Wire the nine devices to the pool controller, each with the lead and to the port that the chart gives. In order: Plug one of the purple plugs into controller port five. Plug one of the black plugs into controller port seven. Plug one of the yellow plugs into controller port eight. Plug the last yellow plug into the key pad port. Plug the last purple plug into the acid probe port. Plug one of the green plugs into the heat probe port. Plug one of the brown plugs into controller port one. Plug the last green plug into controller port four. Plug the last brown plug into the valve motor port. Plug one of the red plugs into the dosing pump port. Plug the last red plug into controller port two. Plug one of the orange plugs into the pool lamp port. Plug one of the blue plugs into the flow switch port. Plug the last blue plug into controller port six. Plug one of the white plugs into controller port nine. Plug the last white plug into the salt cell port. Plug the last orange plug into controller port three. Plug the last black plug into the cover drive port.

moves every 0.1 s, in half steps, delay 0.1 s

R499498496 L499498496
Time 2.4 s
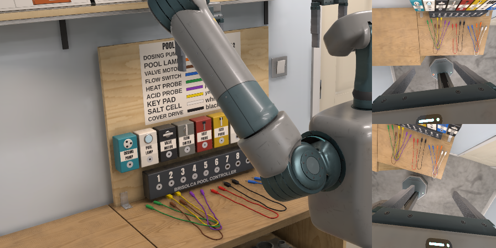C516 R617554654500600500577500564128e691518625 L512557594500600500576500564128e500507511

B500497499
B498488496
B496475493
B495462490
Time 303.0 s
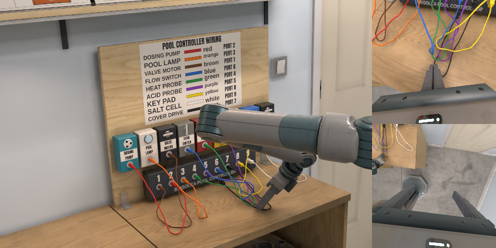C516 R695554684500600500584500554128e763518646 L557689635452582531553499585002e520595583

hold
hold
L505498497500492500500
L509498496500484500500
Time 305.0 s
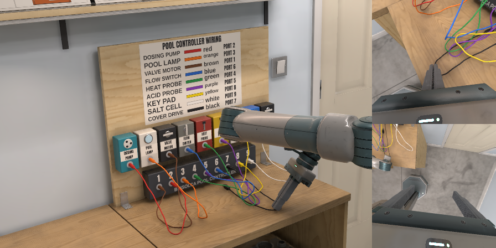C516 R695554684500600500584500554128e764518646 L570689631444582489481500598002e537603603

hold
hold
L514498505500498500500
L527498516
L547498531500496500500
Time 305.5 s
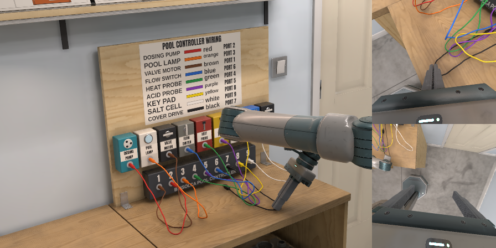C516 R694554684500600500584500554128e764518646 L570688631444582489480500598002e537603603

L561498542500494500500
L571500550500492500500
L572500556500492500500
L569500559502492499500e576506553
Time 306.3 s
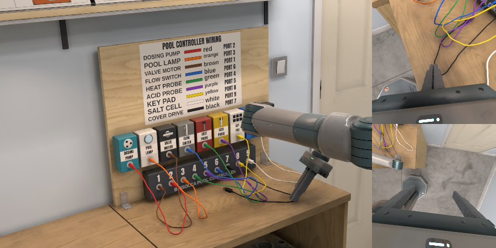C516 R694554684500600500584500554128e763518646 L590689648444582484473500596002e560601620

L514498513e522480513
hold
hold
hold
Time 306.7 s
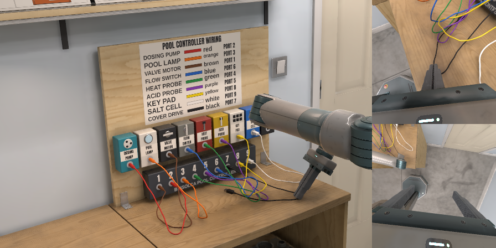C516 R695554684500600500584500554128e763518645 L592689651445582484473500596002e562599622

hold
L499498498500500500514
hold
hold
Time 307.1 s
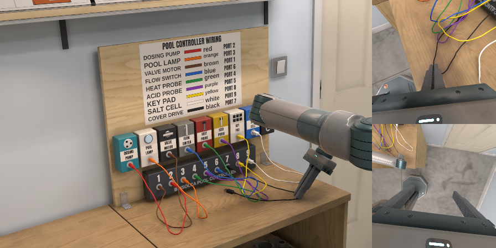C516 R695554684500600500584500554128e763518645 L592688651445582484473500596016e562599622

hold
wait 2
L504490499
L508474500
L511450503500502500500e514456507
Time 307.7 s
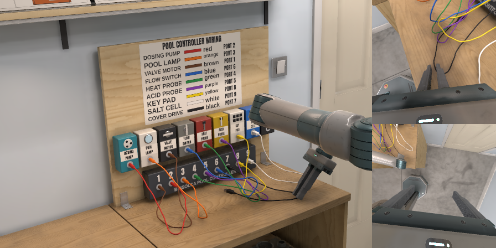C516 R694554684500600500584500554128e763518645 L592688651445582484472500596016e562599622

L508426508500508500500e516422506
L495422514500520500500e506410498
L475438517500532500500
L456462520499542498500
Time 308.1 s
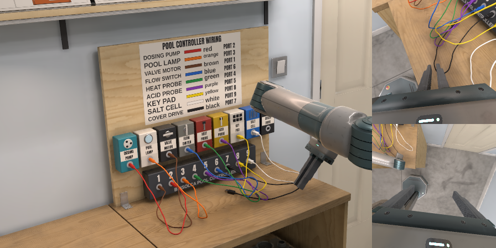C516 R695554684500600500584500554128e763518645 L593677653444582489481500598016e563586622

L443476521501546498500
L440480522501548498500
L441482521501548498500
L441482521499550498500e435488457
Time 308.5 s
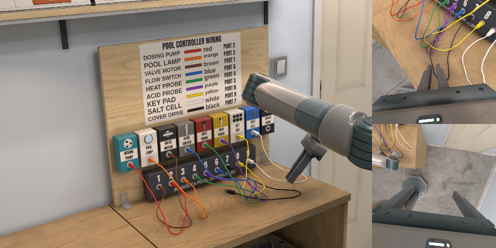C516 R694554684500600500584500554128e763518645 L585674657444583502503500600016e557582618

L444482523499550498500
L442482523499550498500
L441482521499548498500
L447484520499544498500
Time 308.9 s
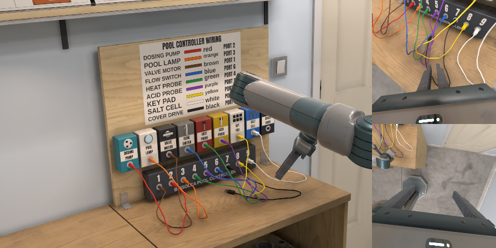C516 R694554684500600500584500554128e764518646 L575671661448583518533500594016e544578609

L455486516499538498500
L468490510499528498500
L481492505
L492494502500508500500
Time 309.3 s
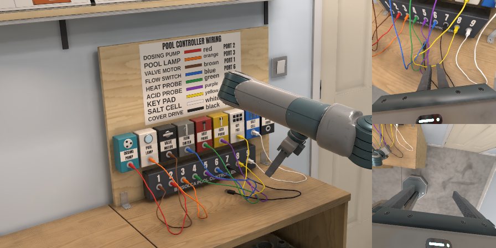C516 R694554684500600500584500554128e764518646 L568669663453584527549500587016e537576602

hold
hold
hold
L481502507502502501500
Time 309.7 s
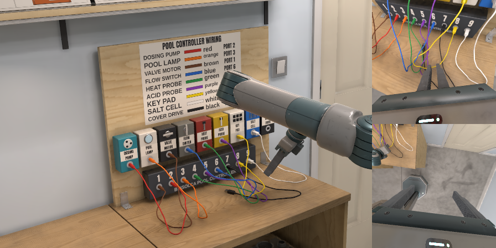C516 R695554684500600500584500554128e764518646 L568669664453584527550500586016e537576602

L463508518e492504492
L449528528502502501500
L446548531502502501500
L451564525
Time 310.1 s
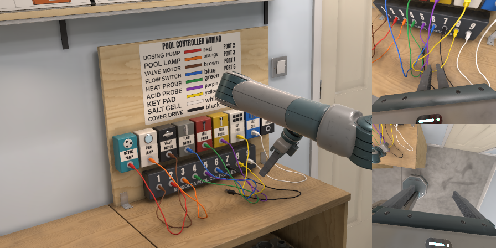C516 R694554684500600500584500554128e764518646 L563671667453583528551500586016e536576601

L455570518502502501484
L454564508
L453550502e487534491
L446532500
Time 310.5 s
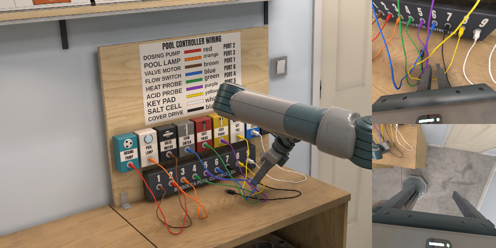C516 R694554684500600500584500554128e764518646 L556682670452583529552500586016e534584600

L446518498
L442506499
L441502497
L441500497
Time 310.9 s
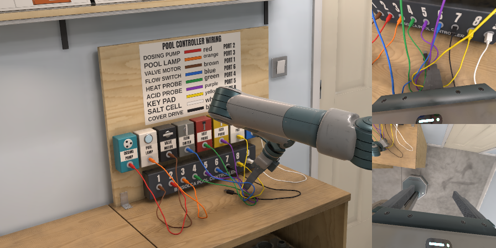C516 R694554684500600500584500554128e763518645 L546685670452583529552500585000e530586595

L443498496500500500528
L450498497e485498481
L460498496
L475498498
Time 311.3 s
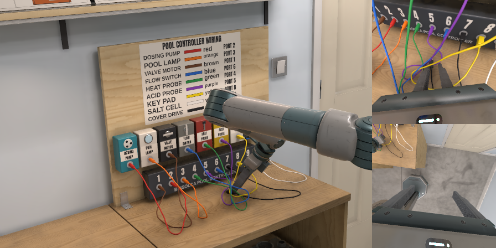C516 R694554684500600500584500554128e763518646 L538686670452583529552500585028e527586592

hold
hold
hold
hold
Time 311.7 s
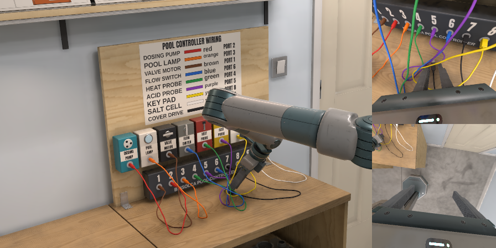C516 R694554684500600500584500554128e764518646 L536686670452583529552500585028e526586591

hold
L492510500499500496500
L486522502497500495500
L484522500497500495500
L489514499
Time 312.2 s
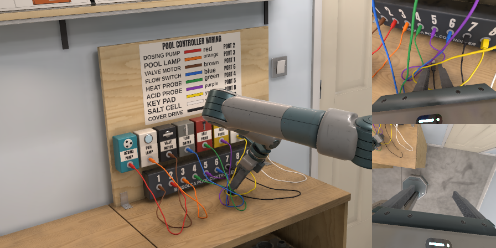C516 R694554684500600500584500554128e764518646 L535688670454584528552500585028e525588590

L496504499499500498500
hold
hold
hold
